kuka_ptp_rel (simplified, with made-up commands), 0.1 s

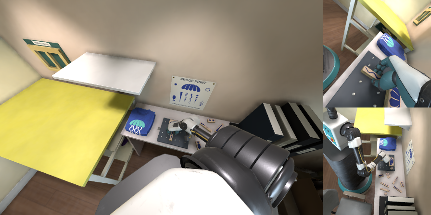R joints -23 34 106 58 -50 -45, 295 -309 41, 1 2 -100, 74 68 2, 14, tips 15 33 124, 24 62 125, 7 62 125, -10 42 56, -22 42 51. Torso joints 410. Base. Head -34 52. Camera 55 -48 806, 51 -35 -79, -57 -82 0

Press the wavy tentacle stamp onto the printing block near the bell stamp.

PTP_REL {A1 0.05, A2 -0.28, A3 -0.60, A4 0.18, A5 0.21, A6 -0.69}
GRIP(0.1)
